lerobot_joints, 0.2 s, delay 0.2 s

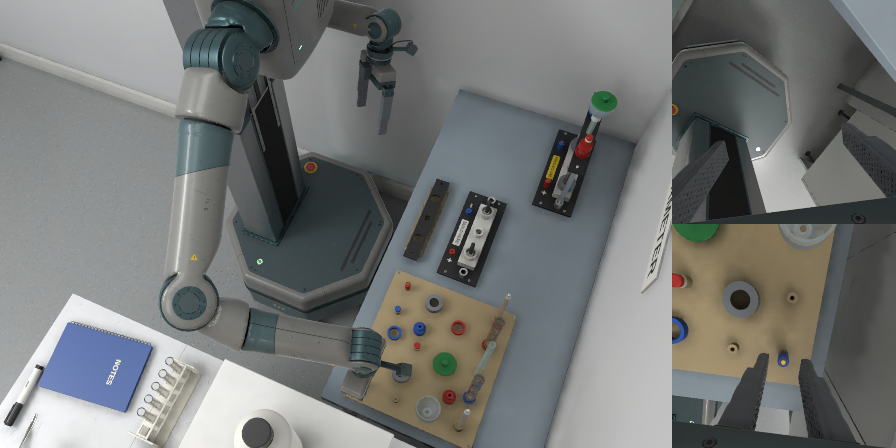R joints 22 65 -47 89 65 -69 19, 468 -546 822, 0 0 -100, 0 -100 0, 34. L joints -34 5 -8 138 -158 98 -121, 200 116 837, 3 -39 -92, 71 -64 29, 128. Torso joints 884. Base. Camera 635 -850 2309, -24 38 -89, 91 41 -6
{"right_j1.pos": 22.0, "right_j2.pos": 64.9, "right_j3.pos": -47.4, "right_j4.pos": 89.5, "right_j5.pos": 65.1, "right_j6.pos": -68.5, "right_j7.pos": 18.9, "right_grip.pos": 27, "left_j1.pos": -33.6, "left_j2.pos": 4.9, "left_j3.pos": -8.0, "left_j4.pos": 137.9, "left_j5.pos": -158.1, "left_j6.pos": 97.6, "left_j7.pos": -121.2, "left_grip.pos": 100, "t1.pos": 884.2, "forward.pos": 0.0, "left.pos": 0.0, "turn_left.pos": 0.0}

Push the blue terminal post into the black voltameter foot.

{"right_j1.pos": 21.7, "right_j2.pos": 63.5, "right_j3.pos": -47.8, "right_j4.pos": 87.5, "right_j5.pos": 64.2, "right_j6.pos": -67.4, "right_j7.pos": 18.3, "right_grip.pos": 27, "left_j1.pos": -33.6, "left_j2.pos": 4.8, "left_j3.pos": -8.0, "left_j4.pos": 137.9, "left_j5.pos": -158.1, "left_j6.pos": 97.6, "left_j7.pos": -121.2, "left_grip.pos": 100, "t1.pos": 884.1, "forward.pos": 0.0, "left.pos": 0.1, "turn_left.pos": 0.0}
